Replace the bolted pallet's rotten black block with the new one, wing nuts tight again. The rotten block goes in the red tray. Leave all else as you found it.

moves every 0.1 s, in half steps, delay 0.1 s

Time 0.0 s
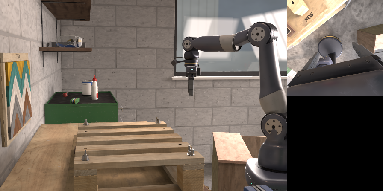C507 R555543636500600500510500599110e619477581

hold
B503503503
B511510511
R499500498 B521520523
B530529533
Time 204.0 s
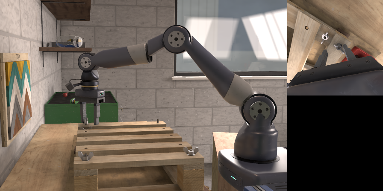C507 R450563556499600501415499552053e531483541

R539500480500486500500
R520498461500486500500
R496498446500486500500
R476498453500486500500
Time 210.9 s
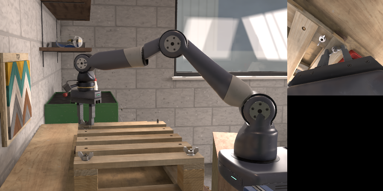C507 R445564555499600501411499545040e527488541

R502498500500502500513
hold
hold
R502498500500500500500
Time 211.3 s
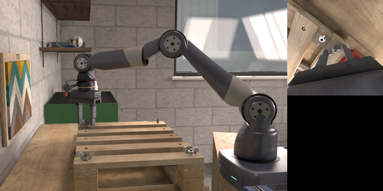C507 R445564555499600501411499545052e527488541

R502486500
R502462500
R505454486500480500500
R510470460500446500500
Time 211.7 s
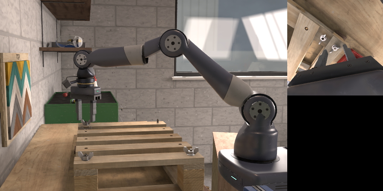C507 R445559555499600501410499544053e527487541

R512494441500422500500
R512510441500416500500
R508512458500434500500
R505506480500468500500
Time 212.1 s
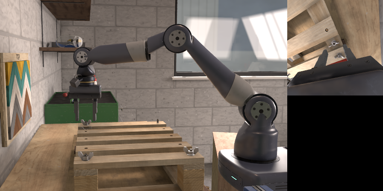C507 R447558544499600501400499490053e530483536

hold
hold
hold
hold
R502524502
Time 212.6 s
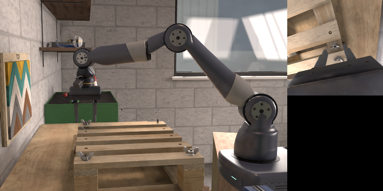C507 R447559542499600501402499483053e530483535

R502546504
R502542504
R500524502
hold
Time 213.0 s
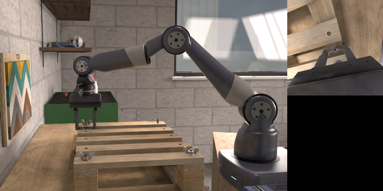C507 R446567543499600500401499483053e528485535

R502502500
hold
hold
R502498500500500500475
hold
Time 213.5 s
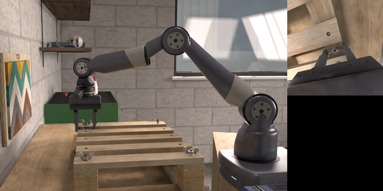C507 R446567543499600500401499483051e528485535

hold
hold
hold
R502494502
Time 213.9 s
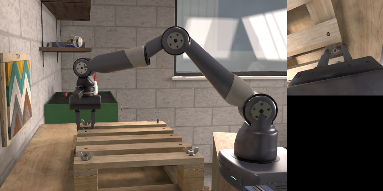C507 R446567543499600500401499483040e528485535

R502478502
R504460502
R502450500
R506452504
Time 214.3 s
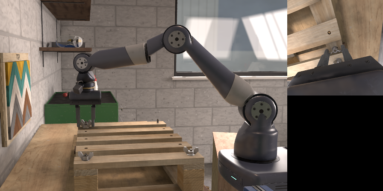C507 R447560543499600500401499483040e529484535

R527468529
R552482556
R573492563
R582496557
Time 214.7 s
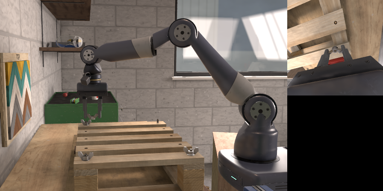C507 R454556551499600500401499483040e534479537

R590498544
R595500532
R601498524
R601498522
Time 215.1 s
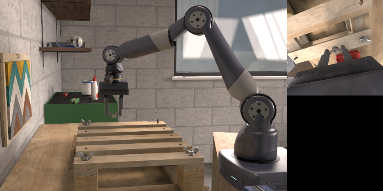C507 R473556560499600500401499483040e548468540

R599498520
R601498520
R601498520
R599500518
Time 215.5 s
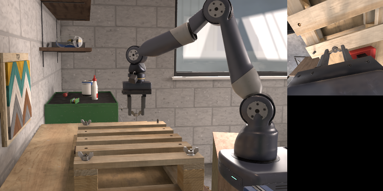C507 R495556564499600500401499483040e565459539

R593502516
R579504515
R548508510
R516512503
